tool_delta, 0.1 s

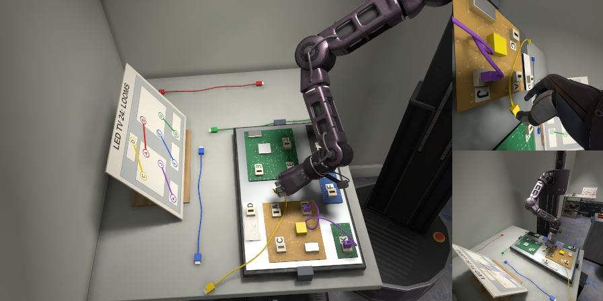R 108 952 617, -27 87 42, -81 3 -58, 14, tips 13 21 105, 13 58 106, 6 36 62, -9 34 56, -18 33 50. Base. Camera 1040, -5 78 63, 100 6 0

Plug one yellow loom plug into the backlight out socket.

R505498502495495502499t500500500i500500500m500500500r500500499l500500500 B500500500
